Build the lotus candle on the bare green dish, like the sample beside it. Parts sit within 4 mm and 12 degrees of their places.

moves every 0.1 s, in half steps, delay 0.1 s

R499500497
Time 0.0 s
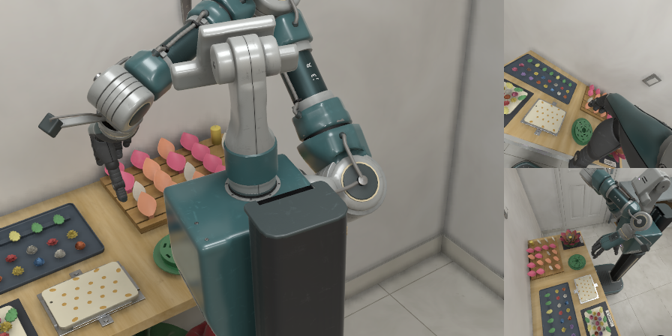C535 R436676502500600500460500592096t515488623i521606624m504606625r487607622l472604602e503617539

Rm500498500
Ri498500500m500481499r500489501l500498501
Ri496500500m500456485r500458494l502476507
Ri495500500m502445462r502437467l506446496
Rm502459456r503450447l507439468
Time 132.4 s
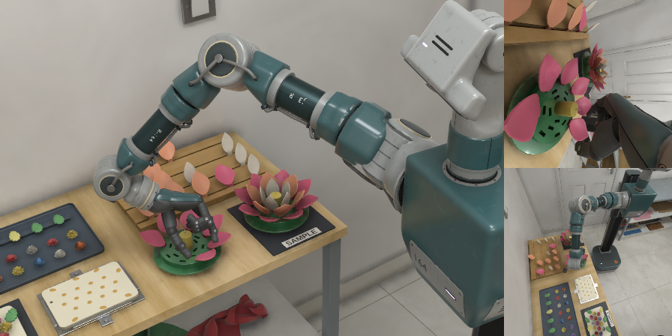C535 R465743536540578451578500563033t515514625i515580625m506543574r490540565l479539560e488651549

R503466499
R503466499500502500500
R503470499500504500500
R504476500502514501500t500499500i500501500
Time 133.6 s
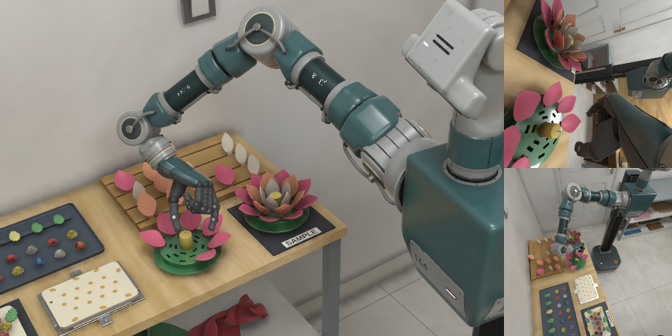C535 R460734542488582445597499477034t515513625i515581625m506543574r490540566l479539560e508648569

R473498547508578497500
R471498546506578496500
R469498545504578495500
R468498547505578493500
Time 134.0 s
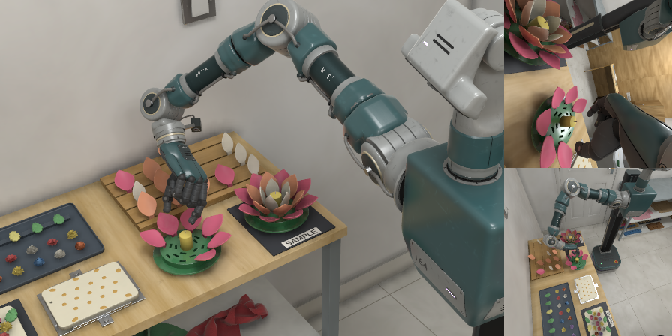C535 R452734553463585463568498427034t515513625i515581625m506543574r490540566l479539560e515645572

R468498547505578493500
R466498546504576495500e514478498
R466498546502576495500
R465496546501578494500
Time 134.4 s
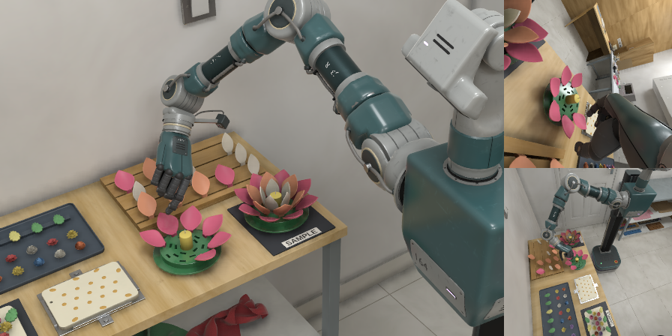C535 R444734565454588490516498401034t515513625i515581625m506543574r490540566l479539560e519639572

R465498546501578494500
R462498547501578494500
R462498547499578493500
R460498546498576495500
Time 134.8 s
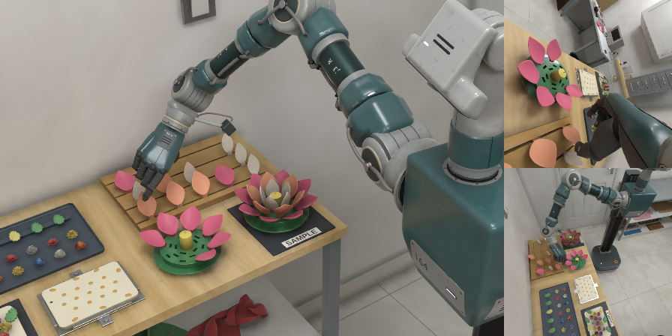C535 R436734577461591516458497409034t515513625i515581625m506543574r490540566l479539560e520636571

R460498546497572497500
R459498548497564497500
R459498548497550497500
R462498547498534499500
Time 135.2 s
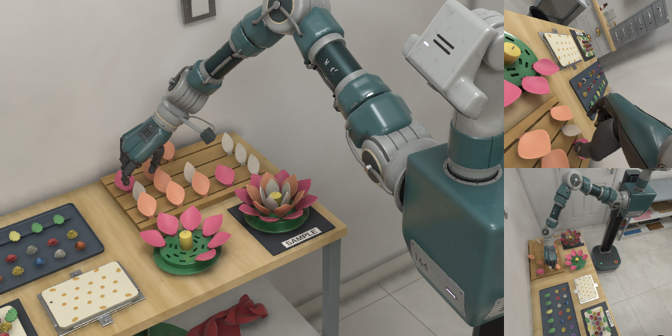C535 R429734587473592528423497436034t515513625i515581625m506543574r490540566l479539560e518635569

R464498547500518500500
R469500541
R477504532502502501500e469534495
R487506520e478530499
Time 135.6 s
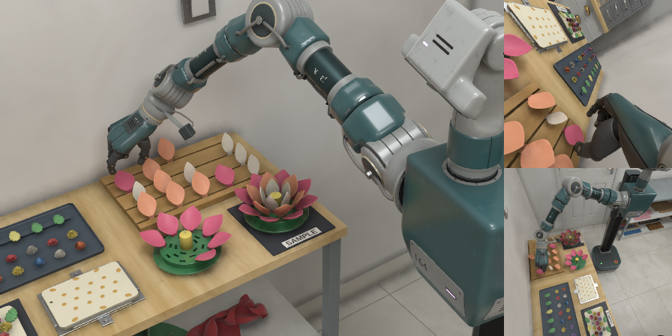C535 R420735598478593531415497447034t515513625i515581625m506543574r490540566l479539560e509641566

R493506510e488526503
R500504504e494518504
Re495512502
hold
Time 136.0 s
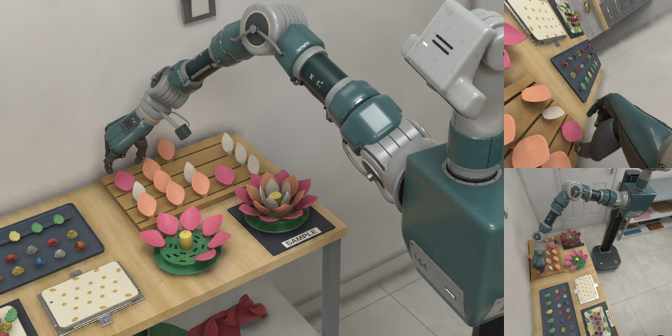C535 R419736600478592531415497447034t515513625i515581625m506543574r490540566l479539560e507643566

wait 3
R503500499
R500504500
R497512503502500501500
R495522507
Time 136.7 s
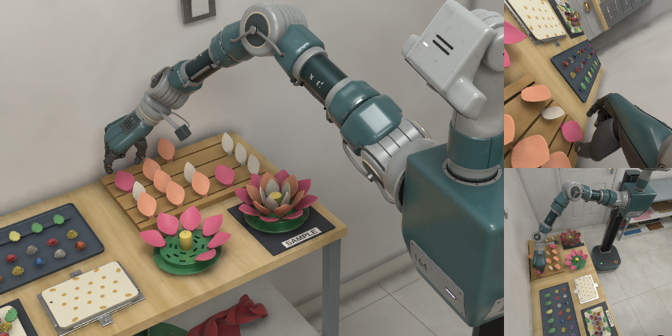C535 R419737600477592531415497447034t515513625i515581625m506543574r490540566l479539560e507645566

R495530507504502502500
R498534505
R499530502
R503524499
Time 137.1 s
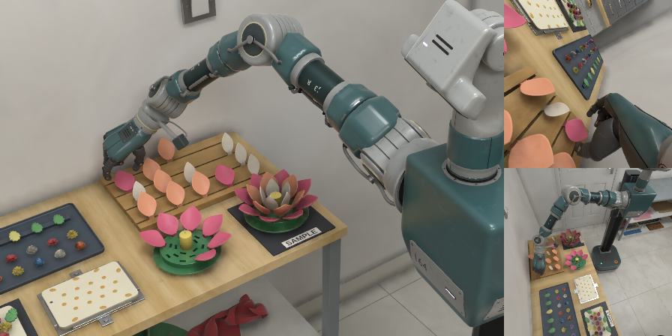C535 R417743602477592533415498447034t515513625i515581625m506543574r490540566l479539560e505650567

R503514497
R503506497
hold
hold
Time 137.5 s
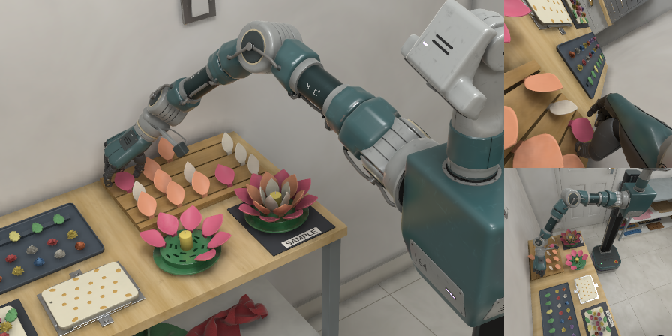C535 R417747602477592533415498448034t515513625i515581625m506543574r490540566l479539560e505654568

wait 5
R505496498
hold
R506496496
hold
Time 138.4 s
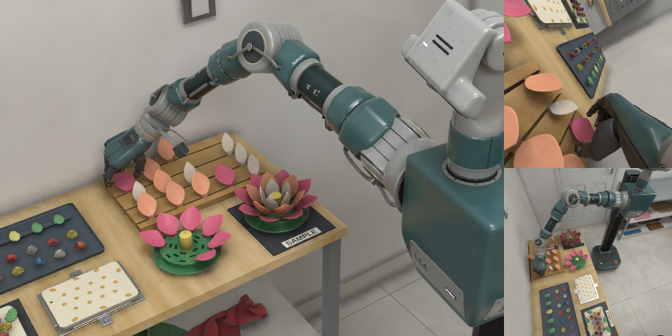C535 R417747602477592533415498448034t515513625i515581625m506543574r490540566l479539560e505653568

hold
R507498499
R509498500
R510498498t500505500i500495500m500500499l500500499
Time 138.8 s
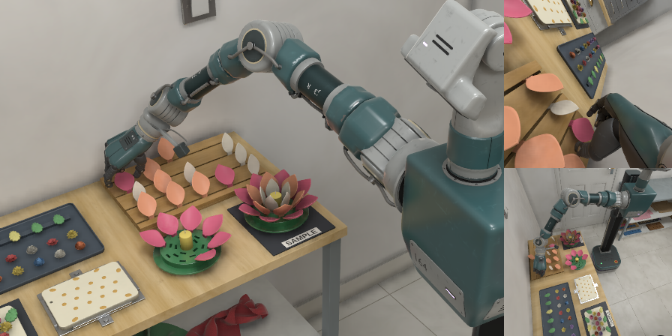C535 R417747602477591533415498448034t515513625i515581625m506543574r490540566l479539560e506653569

Rt500502500i499499500m500500501l501500500
Rt500505499i500496499m500500499l500500499
Rt500499500i500501500m500500501l501500500
Rt500504500i500495500
Rt500503500i500497500m499500500
Rt501508499i501493499m500500497r500500497l500500498
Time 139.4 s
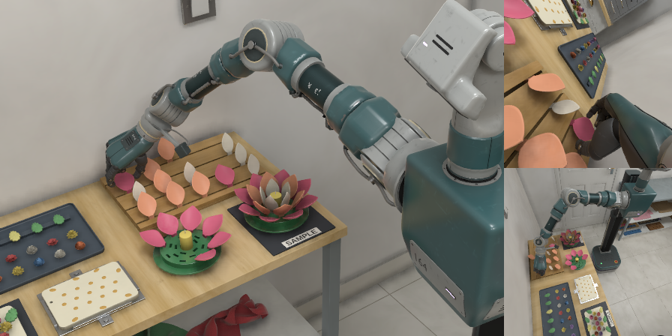C535 R418747602477591533415498448028t515517625i515576625m506543574r490540566l479539559e506653569

hold
R505496498503500503500t500508499i500493499m500500497r500500497l500500497
R506496496507500505500m500500497r500500497
R506492496507500505500m500500497l501501498
